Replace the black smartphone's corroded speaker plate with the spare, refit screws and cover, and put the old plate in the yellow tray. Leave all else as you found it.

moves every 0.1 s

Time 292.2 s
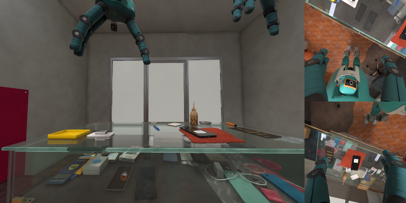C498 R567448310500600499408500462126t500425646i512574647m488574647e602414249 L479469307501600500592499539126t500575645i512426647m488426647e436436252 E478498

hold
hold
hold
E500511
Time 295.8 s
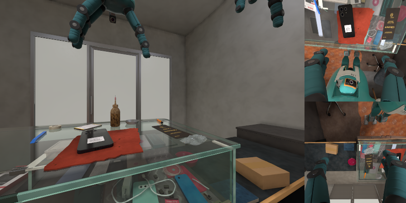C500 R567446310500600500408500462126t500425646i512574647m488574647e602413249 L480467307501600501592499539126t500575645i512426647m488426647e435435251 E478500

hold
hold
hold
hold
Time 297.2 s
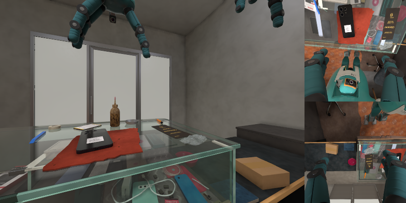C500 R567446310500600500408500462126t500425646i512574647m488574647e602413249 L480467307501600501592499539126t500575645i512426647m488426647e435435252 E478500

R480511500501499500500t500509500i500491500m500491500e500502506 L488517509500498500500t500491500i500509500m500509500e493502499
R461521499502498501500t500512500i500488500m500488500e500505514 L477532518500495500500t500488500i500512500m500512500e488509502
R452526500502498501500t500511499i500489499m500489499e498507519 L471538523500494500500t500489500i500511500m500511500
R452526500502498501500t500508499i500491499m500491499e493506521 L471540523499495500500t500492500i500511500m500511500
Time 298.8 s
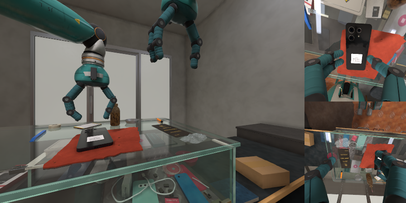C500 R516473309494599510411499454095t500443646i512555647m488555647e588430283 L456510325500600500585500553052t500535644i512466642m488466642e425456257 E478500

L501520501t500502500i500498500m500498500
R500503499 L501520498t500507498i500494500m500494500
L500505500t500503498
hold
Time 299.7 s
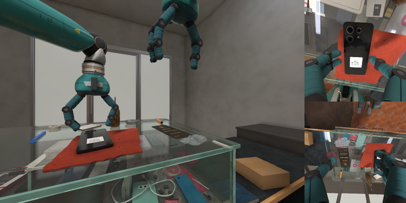C500 R516473309493599510412498453095t500443646i512555647m488555647e589431283 L457516325500600500585500552065t500542641i512460642m488460642e424459257 E478500

R502500501500498504500e510495492
R503499500501497506500e512495491
R503498501501497507500e516495489
R504500501501496508500e517496489
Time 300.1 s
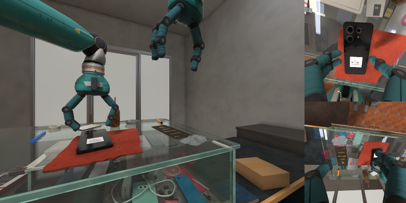C500 R517473309483598510414491450095t500443646i512555647m488555647e594429279 L457516325500600500585500552065t500542641i512460642m488460642e424459257 E478500

R504500502501496510500e521498488
R504498502501496513500e523499485 Le501499499
R505498502501496514500e525501484
R505499503502496516500e525504485
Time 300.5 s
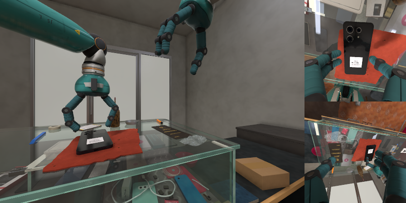C500 R518473310464593510421475444095t500443646i512555647m488555647e603429273 L457516325500600500585500552065t500542641i512460642m488460642e425459257 E478500

R503497503503496518500e528507484
R502496503503496520500e528510485
R502495503503497521500e529513485
R501494503503498522500e527516487
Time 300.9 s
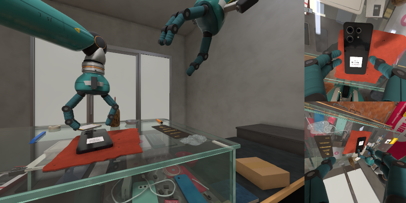C500 R518470311437577511435456439095t500443646i512555647m488555647e616433267 L457515325500600500585500552065t500542641i512460642m488460642e424458257 E478500

R499495504503498524500e525521491
R497493505503499525500e525525493
R496492505503500524500e522526496
R496493504503501523500e519528499
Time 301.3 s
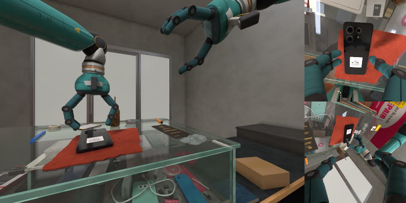C500 R516466313414549513455438435095t500443646i512555647m488555647e626442264 L457515325500600500585500553065t500542641i512460642m488460642e424459258 E478500

R495495504503503523500
R494497504502503522500e513529504
R492498505501503520500e510529508
R491498504500504518500e506529511
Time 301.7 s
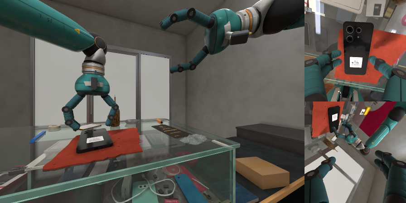C500 R512464315404519518474428436095t500443646i512555647m488555647e632455265 L457516325500600500585500553065t500542641i512460642m488460642e424458258 E478500

R489499502499504516500e504527512
R489502500499504514500e501524512
R489506500498504511500
R489506500497504508500
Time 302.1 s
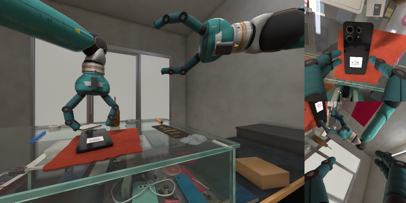C500 R507465314403501524485422439095t500443646i512555647m488555647e633466270 L457516325500600500585500552065t500542641i512460642m488460642e424459258 E478500

R489506499498503507500
R490506497498502505500
R491506497498502504500
R492506497498502503500
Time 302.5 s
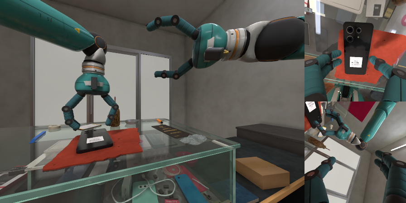C500 R502467313404494527489419442095t500443646i512555647m488555647e631472275 L457515325500600500585500553065t500542641i512460642m488460642e424459258 E478500

R494505498
R496503498
R498501499499500500500
Re500504501
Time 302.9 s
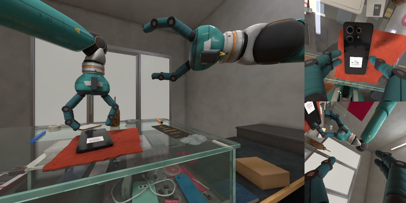C500 R501468313404494527489418443095t500443646i512555647m488555647e630473277 L457515325500600500585500553065t500542641i512460642m488460642e424459258 E478500

hold
hold
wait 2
R500499503500501501500
R500496507500503502500
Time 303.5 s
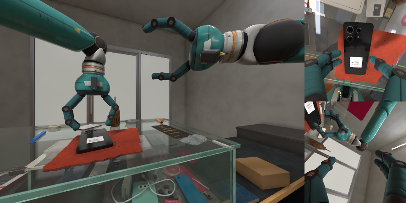C500 R501468313404494528489418444095t500443646i512555647m488555647e630474277 L457515325500600500585500553065t500542641i512460642m488460642e424459258 E478500

R499494512500504502500
R499492516499506502500
R499491520498508502500e494501508
R499491524497509502500e492503510
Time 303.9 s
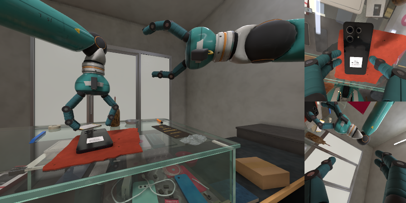C500 R501465320407491536487417446095t500443646i512555647m488555647e627475280 L457516325500600500585500553065t500542641i512460642m488460642e424459258 E478500

R499493528497511501500e490502512
R498495529496512500500e488500514
R496498530495512497500e486499516
R495502528493511494500e483498517
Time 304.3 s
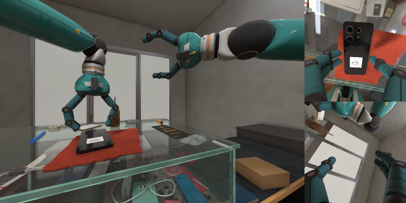C500 R499463333415495552477414454095t500443646i512555647m488555647e622475286 L457516325500600500585500553065t500542641i512460642m488460642e424459258 E478500

R493506525492511491500e482494517
R491512521492510488500e479490518
R489515515491507484500e478487517
R488520508490505480500e476485517
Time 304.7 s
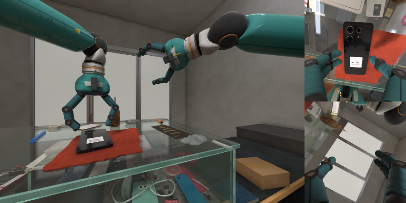C500 R495469343423517562456416469095t500443646i512556647m488556647e613471294 L457516325500600500585500553065t500542641i512460642m488460642e424459258 E478500

R488519499491502478500
R489522492490499475500
R491520485490495473500e474476511
R494518478490493473500e475474508
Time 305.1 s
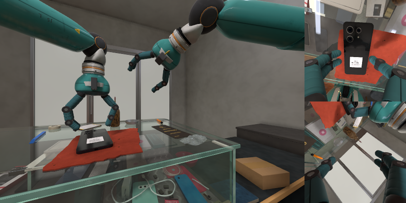C500 R491479339436552556428435478095t500443646i512556647m488556647e602463299 L457516325500600500585500553065t500542641i512460642m488460642e424459257 E478500

R498514473491491473500e476473506
R501511470491489473500e476473504
R504507468491487473500e477473502
R506502468492487475500e479473499
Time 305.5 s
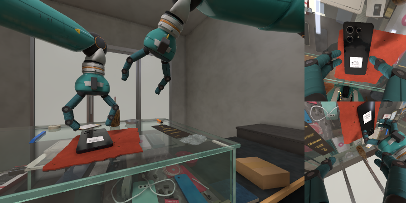C500 R492484326456580540411466470095t500443646i512556647m488556647e592451301 L457515325500600500585500552065t500542641i512460642m488460642e424458257 E478500

R508501469492487478500e481476498
R510497471493488480500e484477496
R510496474493489483500e486480495
R509494478494490486500e488483495
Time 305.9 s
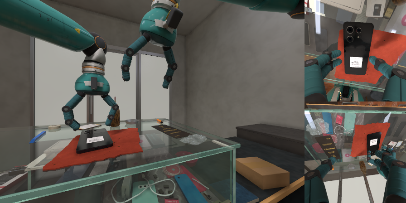C500 R497484313477594525411490456095t500443646i512556647m488556647e585441299 L457516325500600500585500553065t500542641i512460642m488460642e424459257 E478500

R508495482495492489500e491487496
R507497487496494491500e493490497
R504496491497496494500
R502498495
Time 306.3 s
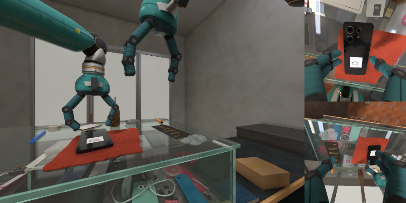C500 R500482307488598518415500448095t500443646i512556647m488556647e582436298 L457516325500600500585500553065t500542641i512460642m488460642e424459257 E478500

hold
R500500500500500500500
hold
hold
R483510501
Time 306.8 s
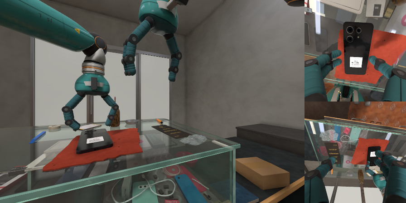C500 R500482307489598518415500447095t500443646i512556647m488556647e582436298 L457516325500600500585500553065t500542641i512460642m488460642e424459257 E478500

R465519502
R458524502
R458523501e460505507
R460523501e460505504
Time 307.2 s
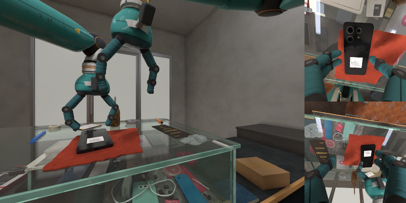C500 R484491307489598517415500447095t500443646i512556647m488556647e566439302 L457516325500600500585500553065t500542641i512460642m488460642e424459257 E478500

R461523501501500500500
R467524501
R474526501
R484528501
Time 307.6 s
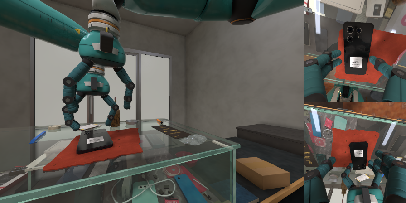C500 R469502307490598518415501447095t500443646i512556647m488556647e551444303 L457516325500600500585500553065t500542641i512460642m488460642e424459258 E478500

R493527501
R498528500
R499527500e498510504
R500518500
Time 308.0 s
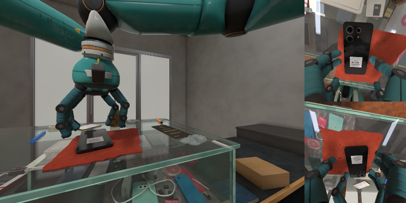C500 R467514307489598518415500447095t500443646i512556647m488556647e548449305 L457516325500600500585500552065t500542641i512460642m488460642e424459258 E478500

hold
hold
hold
hold
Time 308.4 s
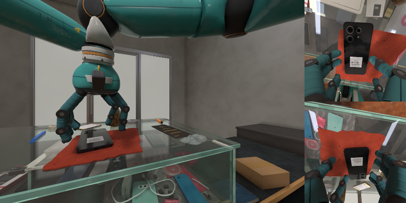C500 R467515307489598518415500447095t500443646i512556647m488556647e549449305 L457515325500600500585500553065t500542641i512460642m488460642e424458258 E478500

hold
hold
hold
L502510499
L504519499500501500500
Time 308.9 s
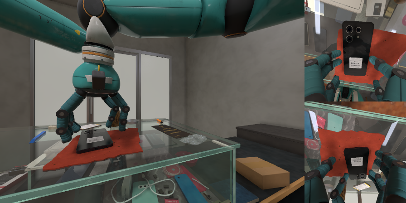C500 R467515307489598518415500447095t500443646i512556647m488556647e549449305 L457518325500600500585500552065t500542641i512460642m488460642e424459258 E478500

L504519500
L502510501
L501507500
L500507499
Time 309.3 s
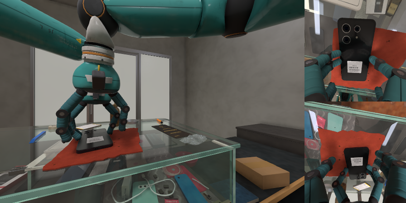C500 R467515307489598518415500447095t500443646i512556647m488556647e549450305 L458522325500600500586500552065t500542641i512460641m488460642e424462258 E478500

hold
hold
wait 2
L500505500i500499501m500499501
L500504500
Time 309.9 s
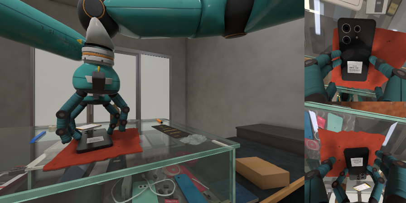C500 R467516307489598518415500447095t500443646i512556647m488556647e549450305 L458522325499600500586501552065t500542641i512460641m488460641e424462259 E478500

Lt500499500
Li500499502
L500504499
hold
Li500504495m500504495
Li500505494m500505494
Li500505493m500505493
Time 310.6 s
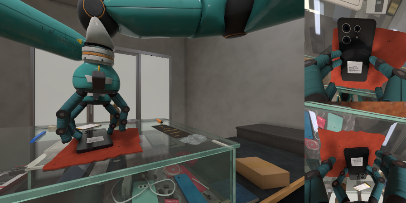C500 R467515307489598518415500447095t500443646i512556647m488556647e549450305 L458523325499600500586500552064t500542641i512461638m488461638e424462258 E478500

L500502500t500496500i500502502m500502502
Lt500493499i500503503m500503503
hold
Lm500504501
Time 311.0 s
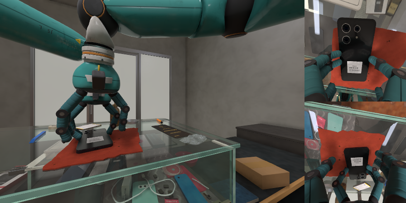C500 R467515307489598518415500447095t500443646i512556647m488556647e549449305 L458522325500600500586500552062t500540640i512461640m488461640e424462258 E478500

Lt500496500m500504500
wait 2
L500501500t500495500i500505500m500505500
L500499500
L500496500t500493498i500506498m500506498
L501494500t500494498i500506498m500506498
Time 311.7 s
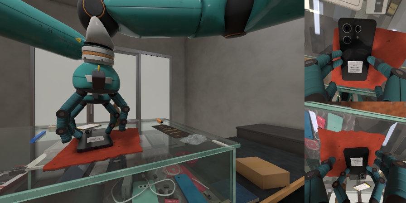C500 R467515307489598518415500447095t500443646i512556647m488556647e549449305 L458522325500600500586500552058t500538640i512463640m488463640e424462258 E478500

L501492500t500493498m500506498
L500492500t500491498i500506499
L499495500t500490497m500506498
L500498500t500489497i500507499m500507498
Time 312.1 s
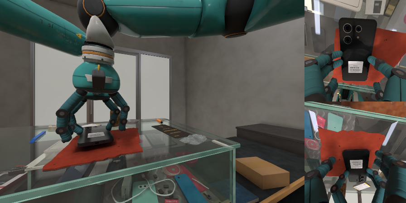C500 R467515307489598518415500447095t500443646i512556647m488556647e549449305 L458519325500600500586500552058t500538640i512463639m488463639e424460258 E478500

L500499500
Lt500488497i500509498m500509498
Lt500487496
Lt500486496i500510498m500510498
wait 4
R496507504
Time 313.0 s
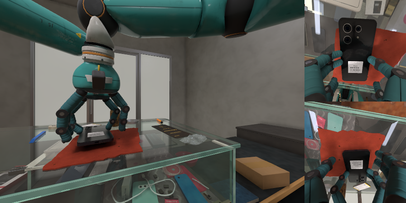C500 R467515307489598518415500447095t500443646i512556647m488556647e549449305 L458519325500600500586500552058t500538640i512463639m488463639e424460258 E478500

R493513507500499500500
R494515506
R498513502
R500508500
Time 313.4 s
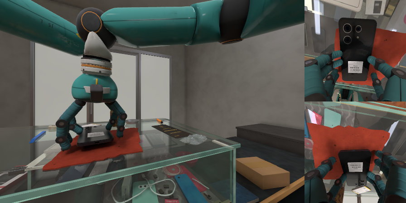C500 R465521309489598518416500446095t500443646i512556647m488556647e547453306 L458519325500600500586500552058t500538640i512463639m488463639e424460258 E478500

hold
hold
hold
Rt500511500i500493499m500493499
Rt500514500i500490500m500490500
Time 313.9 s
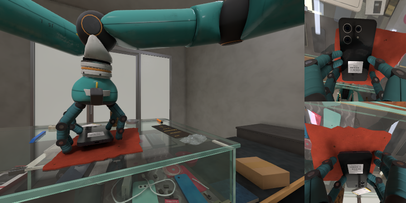C500 R465522309489598518416500446086t500449646i512552647m488552647e546453306 L458519325500600500586500552058t500538640i512463639m488463639e424460258 E478500

Ri500489500m500489500
Ri500495500m500495500
Rt500491500i500495500m500495500
Rt500494500i500499500m500499500
